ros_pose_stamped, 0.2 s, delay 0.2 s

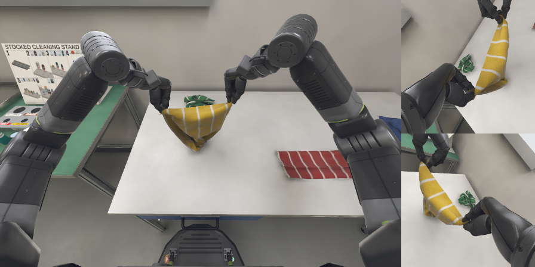R 493 -104 1081, 2 1 -100, 82 57 2, 0, tips 12 38 124, 21 50 126, 4 46 110, -12 50 118, -26 53 107. L 483 123 1056, 0 0 -100, -85 53 -1, 0, tips 15 -30 124, 21 -45 124, 4 -46 125, -12 -47 121, -28 -49 109. Base. Head 0 47. Camera 95 0 1374, 65 0 -76, 0 -100 0
right_pose: {position: {x: 0.4932, y: -0.1037, z: 1.0808}, orientation: {x: 0.464, y: 0.886, z: 0.008, w: 0.005}}
right_gripper: {position: 0.0000}
right_thumb: {thumb_x: 0.0119, thumb_y: 0.0383, thumb_z: 0.1245}
right_index: {index_x: 0.0211, index_y: 0.0501, index_z: 0.1256}
right_middle: {middle_x: 0.0044, middle_y: 0.0459, middle_z: 0.1101}
right_ring: {ring_x: -0.0120, ring_y: 0.0498, ring_z: 0.1182}
right_little: {little_x: -0.0258, little_y: 0.0530, little_z: 0.1068}
left_pose: {position: {x: 0.4828, y: 0.1229, z: 1.0559}, orientation: {x: -0.486, y: 0.874, z: -0.002, w: 0.001}}
left_gripper: {position: 0.0003}
left_thumb: {thumb_x: 0.0146, thumb_y: -0.0300, thumb_z: 0.1238}
left_index: {index_x: 0.0211, index_y: -0.0449, index_z: 0.1238}
left_middle: {middle_x: 0.0039, middle_y: -0.0456, middle_z: 0.1251}
left_ring: {ring_x: -0.0123, ring_y: -0.0470, ring_z: 0.1212}
left_little: {little_x: -0.0279, little_y: -0.0493, little_z: 0.1093}
base: {forward: 0.0000, left: 0.0000, turn_left: 0.000}
head: {pan: 0.000, tilt: 0.821}

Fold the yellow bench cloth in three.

right_pose: {position: {x: 0.5181, y: -0.1507, z: 1.1319}, orientation: {x: 0.463, y: 0.886, z: 0.004, w: 0.002}}
right_thumb: {thumb_x: 0.0163, thumb_y: 0.0483, thumb_z: 0.1216}
right_index: {index_x: 0.0209, index_y: 0.0422, index_z: 0.1232}
right_middle: {middle_x: 0.0052, middle_y: 0.0435, middle_z: 0.1086}
right_ring: {ring_x: -0.0120, ring_y: 0.0501, ring_z: 0.1183}
right_little: {little_x: -0.0257, little_y: 0.0529, little_z: 0.1068}
left_pose: {position: {x: 0.5170, y: 0.0841, z: 1.1231}, orientation: {x: -0.470, y: 0.883, z: -0.003, w: 0.003}}
left_gripper: {position: 0.0000}
left_thumb: {thumb_x: 0.0155, thumb_y: -0.0380, thumb_z: 0.1218}
left_index: {index_x: 0.0208, index_y: -0.0428, index_z: 0.1232}
left_middle: {middle_x: 0.0041, middle_y: -0.0441, middle_z: 0.1243}
left_little: {little_x: -0.0277, little_y: -0.0496, little_z: 0.1093}
base: {forward: 0.0000, left: 0.0001, turn_left: 0.000}
